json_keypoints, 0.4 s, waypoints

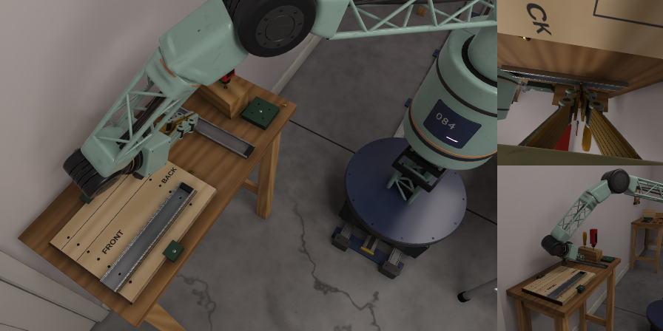R 632 -512 45, -85 -19 -50, 22 -98 0, 2. Base. Camera 973 46 907, -35 -35 -87, -70 71 0
{"arm": {"points": [733.4, -488.8, 104.2, 629.3, -500.8, 44.7, 634.1, -522.4, 44.7]}, "base": [0.0, 0.0, 0.000]}

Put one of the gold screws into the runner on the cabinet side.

{"arm": {"points": [739.2, -484.3, 152.0, 643.6, -494.6, 79.5, 647.8, -514.4, 79.5]}, "base": [-0.1, 0.0, 0.000]}
